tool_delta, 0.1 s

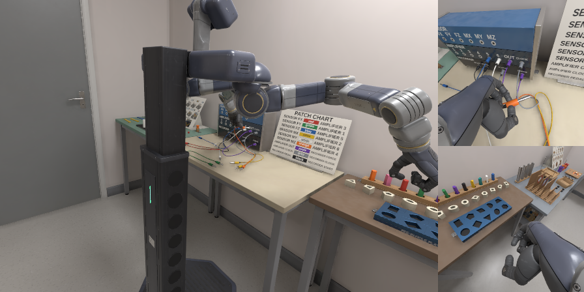R 509 249 552, 2 90 44, 90 18 -40, 10, tips 17 29 106, 18 65 108, 6 43 74, -10 40 66, -21 39 59. L 160 323 1367, 38 90 -22, -18 -16 -97, 1, tips 18 -36 105, 18 -59 107, 7 -45 63, -10 -43 55, -23 -42 51. Base. Camera 496, 2 30 95, 100 -6 0

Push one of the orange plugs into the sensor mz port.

R501500500500500500499t500500500i500500500m500500500r500500499l499500500 L496482484506502483499t501492496i501508496m500500500r500500500l500500500 B500500500
